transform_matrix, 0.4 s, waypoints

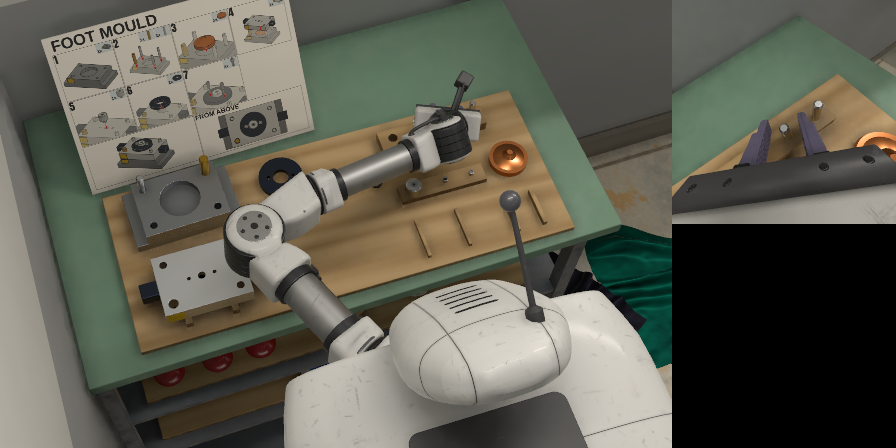R 811 -253 69, 67 -30 -68, -40 -91 0, 38. Base. Camera -196 278 1684, 46 -15 -88, -30 -95 1
matrix: 0.626 -0.405 0.666 0.811 -0.276 -0.914 -0.296 -0.253 0.729 0.002 -0.684 0.069; gripper: 0.038
base: 0.000 0.000 0.000

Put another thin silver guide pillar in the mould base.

matrix: 0.625 -0.405 0.667 0.811 -0.275 -0.914 -0.297 -0.253 0.730 0.002 -0.683 0.061; gripper: 0.000
